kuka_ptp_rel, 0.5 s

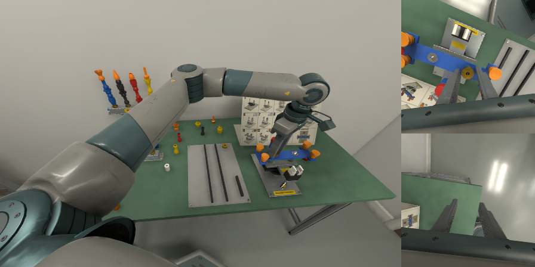R joints 94 36 -64 32 67 -107 -127, 759 -533 232, 0 0 -100, -86 -51 0, 52. L joints 95 7 -89 89 -85 92 -38, 582 -74 156, 0 0 -100, -87 50 0, 37. Torso joints 697. Base. Head 26 42. Camera 132 34 579, 67 33 -67, 44 -90 0

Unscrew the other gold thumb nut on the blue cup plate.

L: PTP_REL {A1 -1.13, A2 -0.36, A3 1.57, A4 -0.45, A5 -0.99, A6 1.87, A7 -61.30}
